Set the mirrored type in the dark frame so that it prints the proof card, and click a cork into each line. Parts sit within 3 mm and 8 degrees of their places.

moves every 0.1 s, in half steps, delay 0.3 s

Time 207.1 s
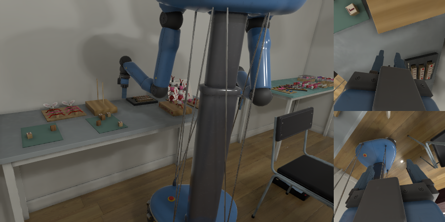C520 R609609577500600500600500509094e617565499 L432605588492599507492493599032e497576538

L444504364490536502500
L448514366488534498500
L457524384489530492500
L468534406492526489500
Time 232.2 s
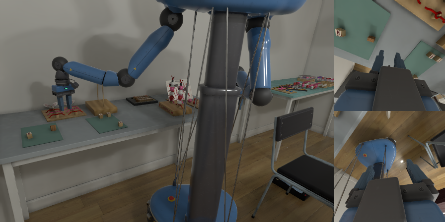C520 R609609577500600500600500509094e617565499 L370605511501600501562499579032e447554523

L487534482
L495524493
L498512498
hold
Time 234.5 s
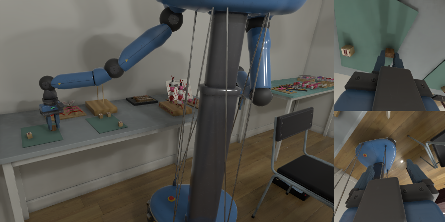C520 R609609577500600500600500509094e617565499 L363624501500600500571500571023e439546518

L500486500
L500472500
L507454509500504500500
L521440523500510500500
L539438549500522498500
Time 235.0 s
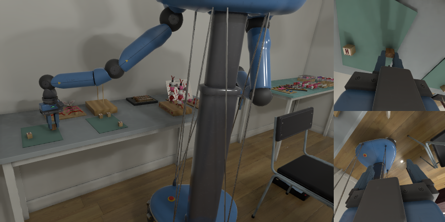C520 R609609577500600500600500509094e617565499 L363621501500600500571500571023e440547518

L558444572500532498500
L577454591500538500500
L587466603500542502500
L588478611501546504500
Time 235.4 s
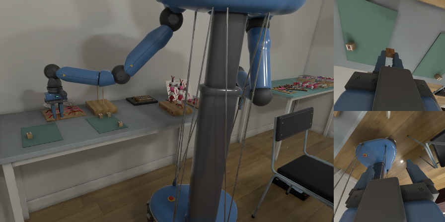C520 R609609577500600500600500509094e617565499 L371608511500600500581501559023e450557524

L585486615501550508500
L580488620500550512500
L576488623502548512500
L576490625502548510500
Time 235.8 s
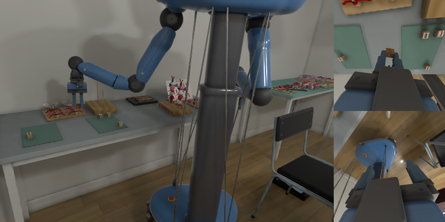C520 R609609578500600500600500509094e617565499 L390602535494600500596505528023e469569534

L575490627503548509500
L575492627503546507500
L573494629502544502500
L568498632500544500500
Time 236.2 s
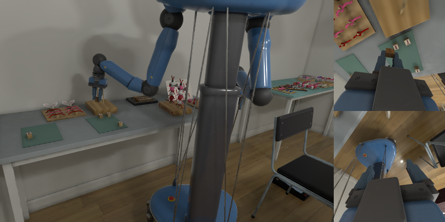C520 R609609578500600500600500509094e617565499 L406599563486599504599514492023e484574539

L562500635500542498500
L558504637499540496500
L553508638497540493500
L549512637493540491500
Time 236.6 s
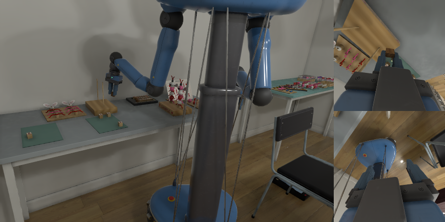C520 R609609577500600500600500509094e617565499 L421599592487599508591515460023e488574545

L545514637490540488500
L539518628488536488500
L530520616489532492500
L518526604495528495500
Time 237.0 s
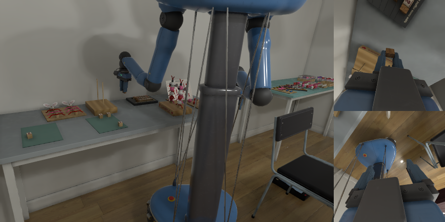C520 R609609577500600500600500509094e617565499 L432601622495600505575507434023e482569561

L510530591500524498500
L507536572502518500500
L504542551502512500500
L503538531
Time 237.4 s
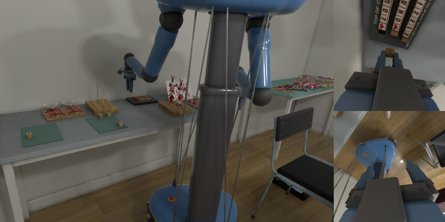C520 R609609578500600500600500509094e617565499 L436607645500600499559499420023e478559578

L502528512502502500500
L499514504
L500504500
hold
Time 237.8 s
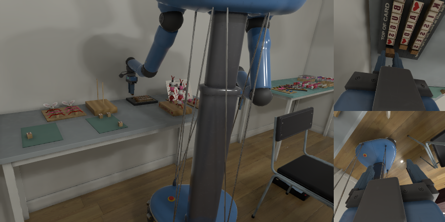C520 R609609578500600500600500509094e617565499 L437615652500600500555500416023e477555583

hold
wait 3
L500510500500502500500
L500522500
L502524502
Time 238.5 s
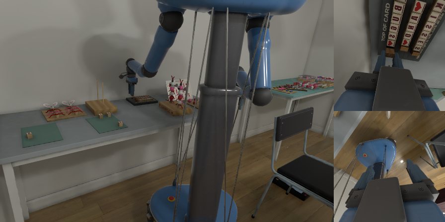C520 R609609578500600500600500509094e617565499 L437615652500600500555500416023e477555583

L504520503
L502516500
L500514500
L500514500
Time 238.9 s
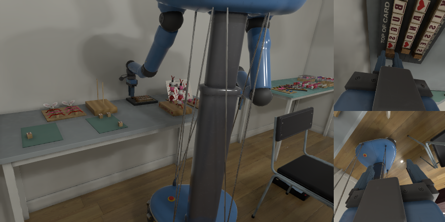C520 R609609578500600500600500509094e617565499 L437620653500600500554500416023e477555583

L500512500
L500508500
hold
hold
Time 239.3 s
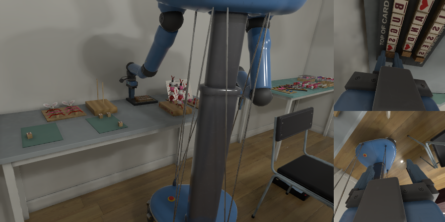C520 R609609577500600500600500509094e617565499 L437623653500600500554500416023e476555584

L500504500500500500510
L500504500498500500507
hold
L500504500500500500500
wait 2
L500492500
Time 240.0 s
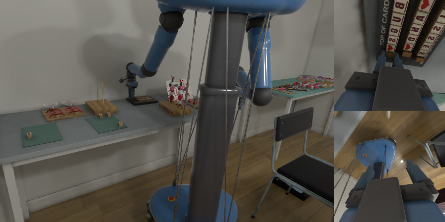C520 R609609577500600500600500509094e617565499 L437624653500600500554500416030e476555584

L502480500
L502474500
L504480501
L506488503
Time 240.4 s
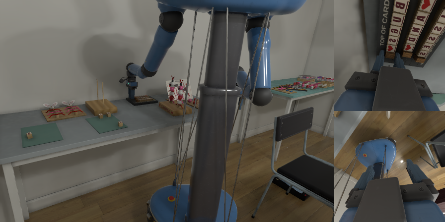C520 R609609578500600500600500509094e617565499 L437623653500600500554500416030e476555584

L506494503
L504498503
L502498502
hold
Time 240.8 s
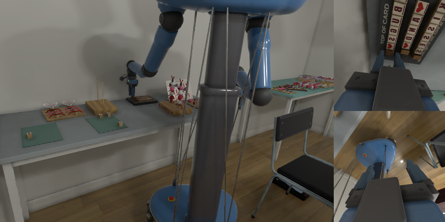C520 R609609578500600500600500509094e617565499 L438619653500600500554500416030e477555584

hold
hold
L500500500500500500470
hold
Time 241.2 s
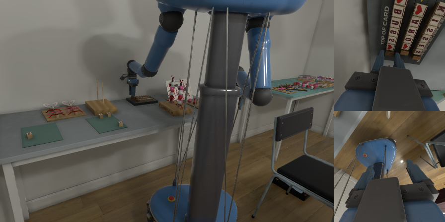C520 R609609578500600500600500509094e617565499 L439619654500600500554500416030e477555584

hold
hold
hold
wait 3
L500502498
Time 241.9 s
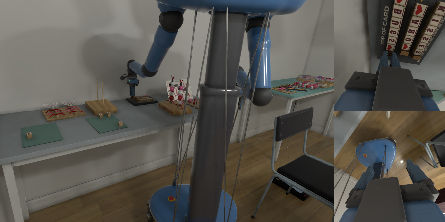C520 R609609578500600500600500509094e617565499 L439619654500600500554500416000e477555584

L500506498
L500508500
L502506500
L502504500
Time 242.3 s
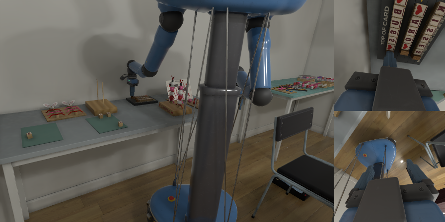C520 R609609578500600500600500509094e617565499 L439619654500600500554500416000e477555584

hold
hold
L500510500
L500518498
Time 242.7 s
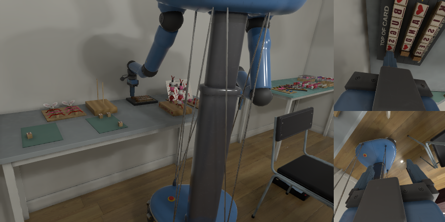C520 R609609577500600500600500509094e617565499 L439620654500600500554500416000e477555584

L500524498
L500530498
L500534498
L500536498
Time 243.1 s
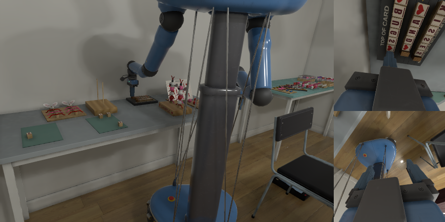C520 R610609577500600500600500509094e617565499 L439620654500600500554501416000e477554584

hold
hold
L500520498498500498532
L502502498
L502488498498500500500
